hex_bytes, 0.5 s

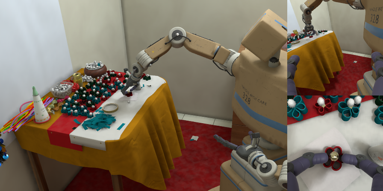R -156 851 1583, -37 84 39, 73 0 68, 21, tips 0 -19 130, 0 18 131. L 298 738 957, -23 7 97, 97 13 22, 126, tips 0 75 146, 0 -74 147. Camera 869, -4 49 87, 100 8 0

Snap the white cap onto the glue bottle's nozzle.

8998E252286973A790C818007D780180083B800800800800800800800000800800800800800800
